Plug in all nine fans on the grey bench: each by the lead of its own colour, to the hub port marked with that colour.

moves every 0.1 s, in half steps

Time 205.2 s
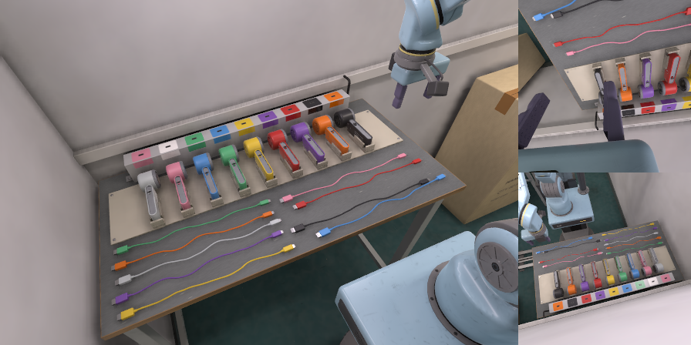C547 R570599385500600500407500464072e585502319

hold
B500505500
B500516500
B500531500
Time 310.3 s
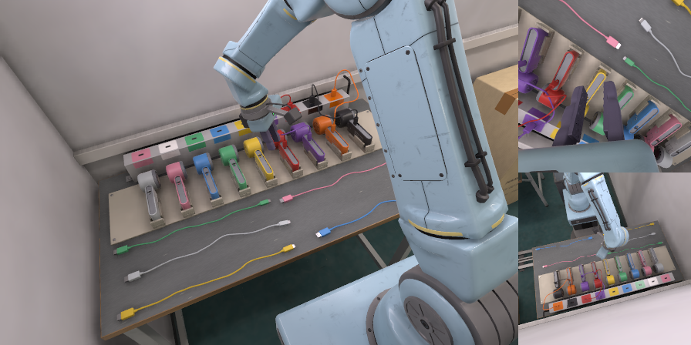C547 R501620376532594489464501407022e527520336

R505528415491462470500
R505528415494462469500
R505528415495462467500
R505528415497462468500
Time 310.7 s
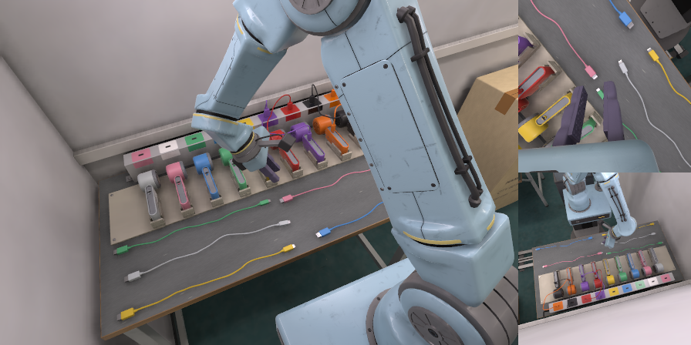C547 R502626357556583497493501400022e517521330

R506530413499462467500
R505532415503462469500
R505542419505464469500
R505554425506466472500
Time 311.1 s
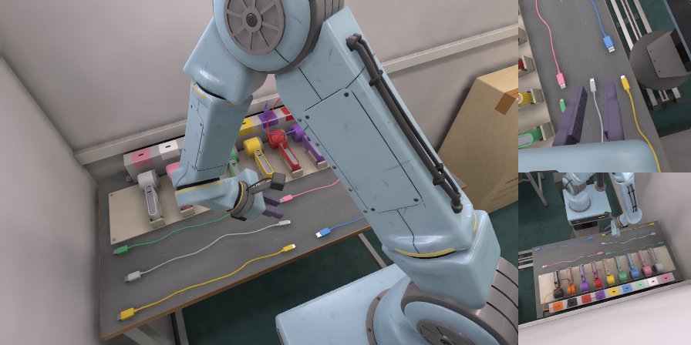C547 R503632341571569514519500402022e501526323

R504568443505474478500e416566487
R503574460504484486500
R503560479503492493500
R501538492
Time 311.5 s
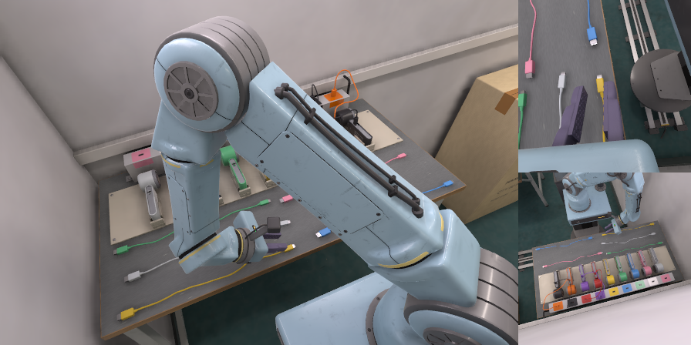C547 R504648329577557530536500407022e485540321

R499520497
hold
hold
hold
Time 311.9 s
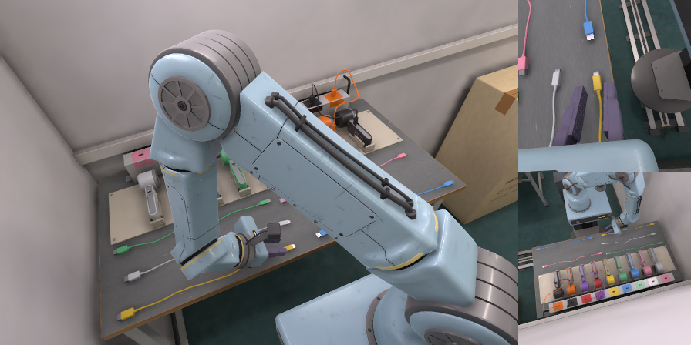C547 R504651329576557530536500407022e483543321

R509512509498498499500
R518524514
R518530514500498500500
R515530511499498502500
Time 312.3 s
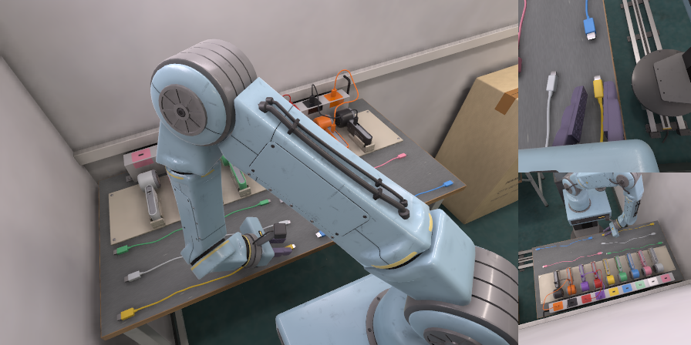C547 R507656332576557531538500407022e482546323

R508526506
R504520502
R500512500
R500504500
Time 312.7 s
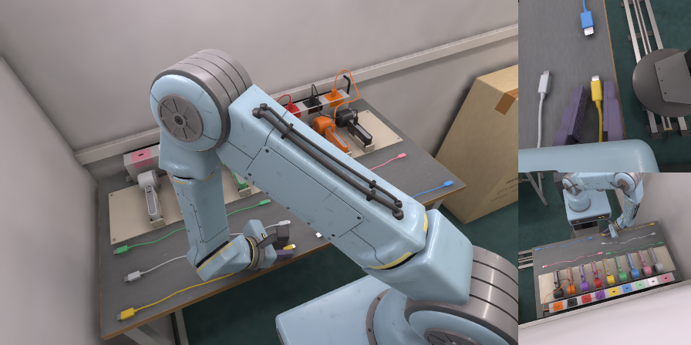C547 R508659332576557531538500407022e480549325

R500504500500500500478
hold
hold
hold
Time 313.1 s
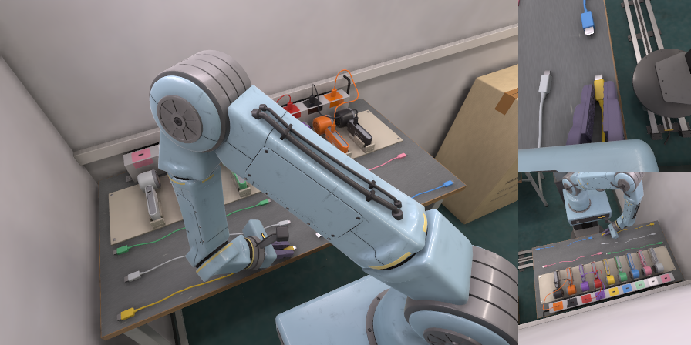C547 R507659332576557531538500407011e480550325

hold
hold
hold
hold
R500494500
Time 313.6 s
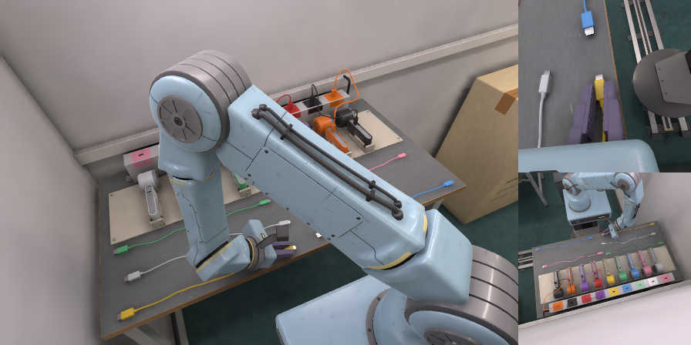C547 R507659332576557531538500407011e480550325

R501478503497500501500
R501454512496506505500
R500440524491512509500
R500440544484522517500
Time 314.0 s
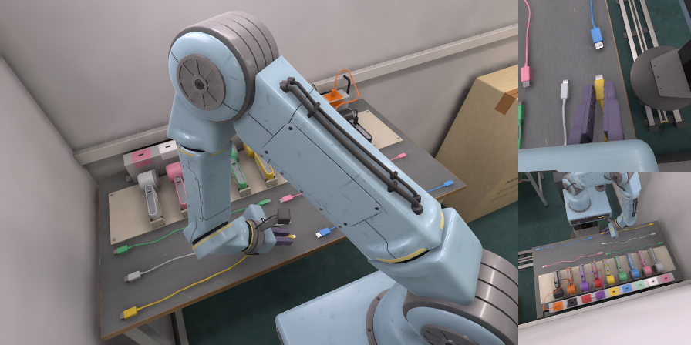C547 R508650335575561525534498406011e488540326

R501450557479532523500
R501462566478538530500
R500468570479538532500
R500470570481540533500
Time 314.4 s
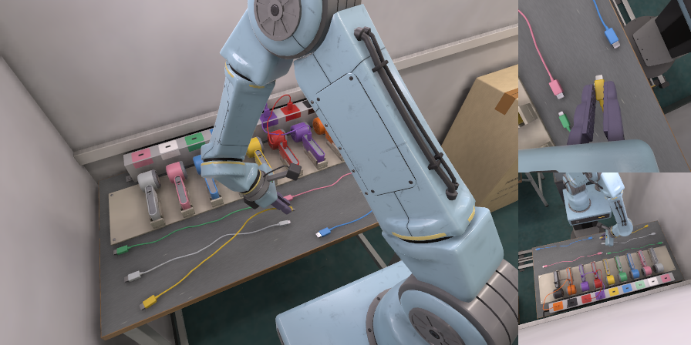C547 R508640351560579492506485401011e511529337

R500470570484542532500
R500470570487542534500
R500470570488542536500
R501470571491544535500
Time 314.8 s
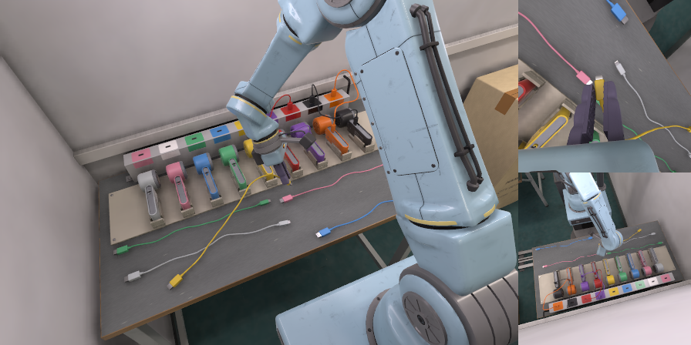C547 R508633366530590468480473406011e529526346

R501470571493546536500
R500470570494548537500
R500470570499548537500
R496476568504550535500
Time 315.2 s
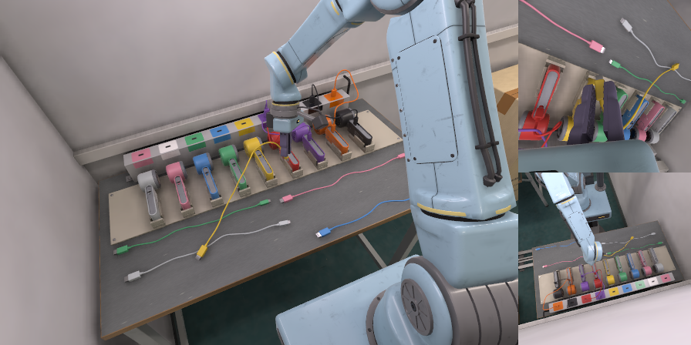C547 R508628380497592461459463416011e546526351

R491480564511552534500
R485486559520554529500
R478492549527552523500
R472502538533548515500
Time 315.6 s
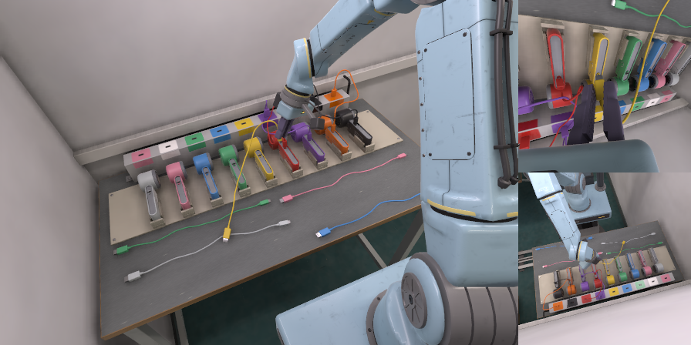C547 R504624394462592487435464433011e555524349

R469510530538546508500
R464518521541542501500
R460522515542538495500
R461526509539534491500
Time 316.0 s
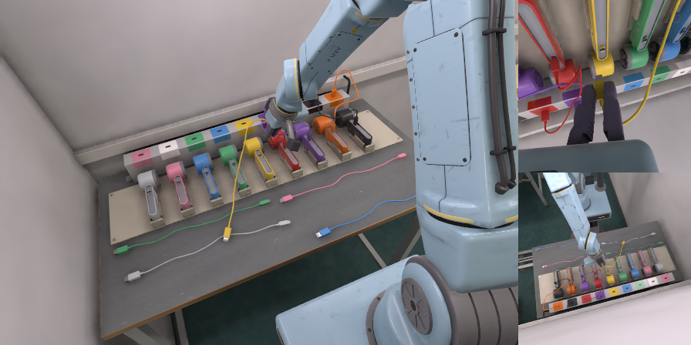C547 R497628399464590526417482448011e548520344

R464526506535528491500
R469530506531524490500
R474542504526518490500e411524493
R479550502519514491500e436532511
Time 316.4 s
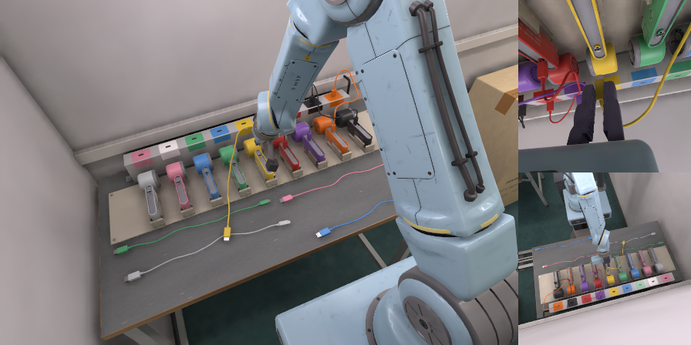C547 R491634401475584548409496459011e529522340

R491544500511508496500e462528516
R495528498e484518512
Re495508506
hold
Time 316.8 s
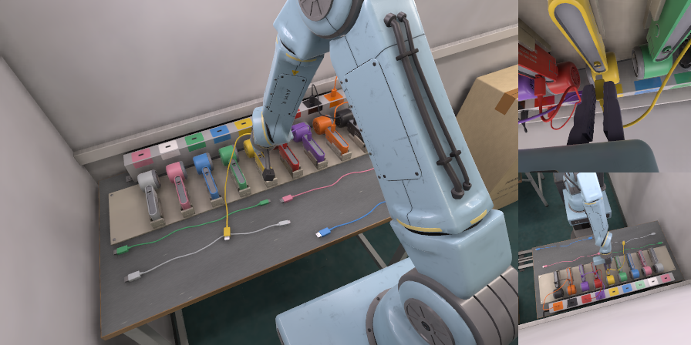C547 R490641401478582553407499463011e524527343

hold
hold
R500506500499500497500
R502512501
R500514500
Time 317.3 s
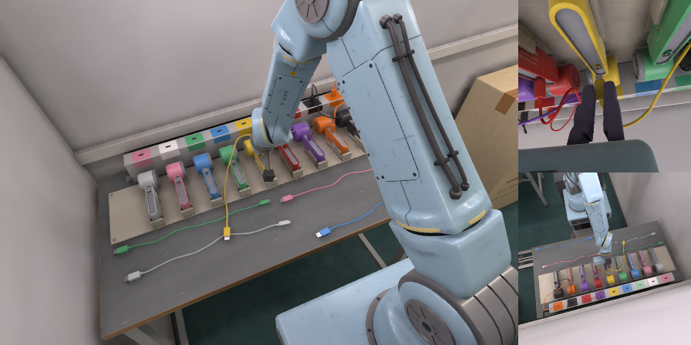C547 R490642401479582553407500463011e522527344

R500510500
R500510500
R500512500
R500514500
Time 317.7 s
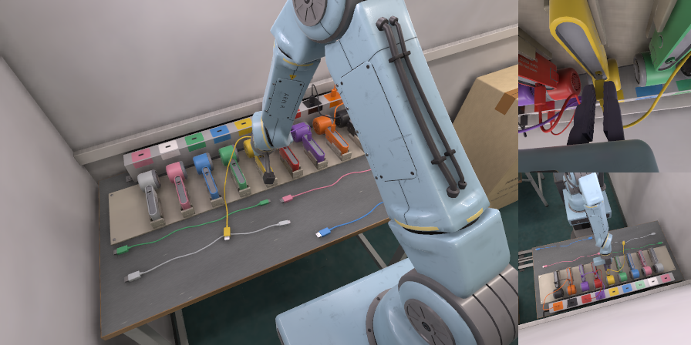C547 R490644401479582553407500462011e522529345

R500522500
R500528500498500499500
R502528501
R502526501
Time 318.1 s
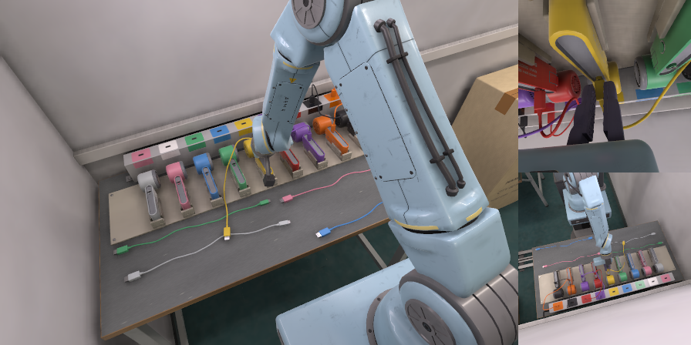C547 R490645401479581554407501462011e522530347

R502524501
R500512500
R500500500
R500496500
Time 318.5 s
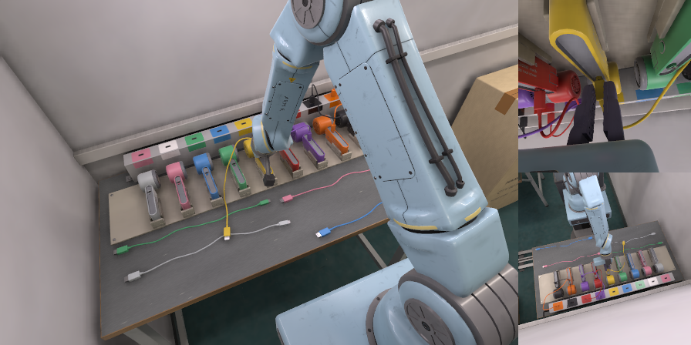C547 R490645401479582553407501462011e522530346

hold
hold
hold
hold
R500502500
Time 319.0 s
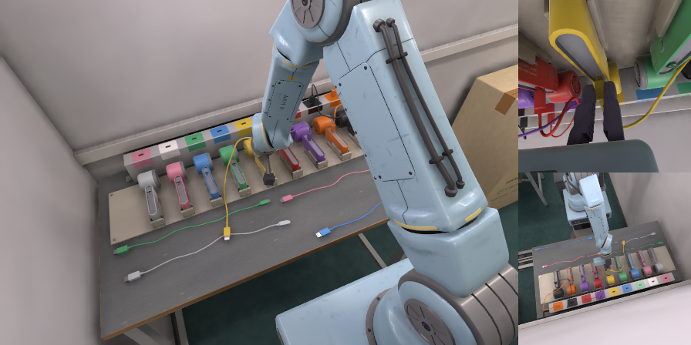C547 R490645401479583552407501462011e522529346

R500504500500500500510
hold
R502502501
hold
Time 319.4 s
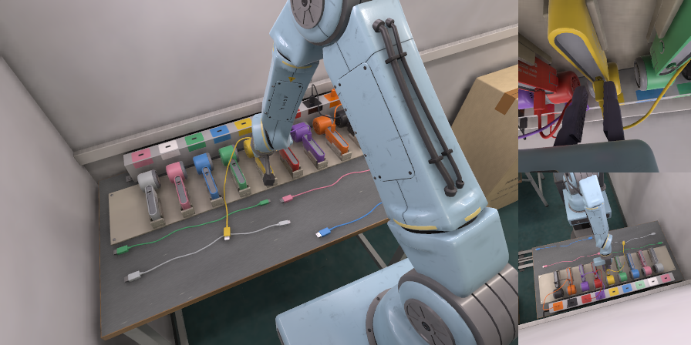C547 R490645401479583552407500462021e522530346

R501500498
R499488493
R498472484498500499500
R498446471489502500500
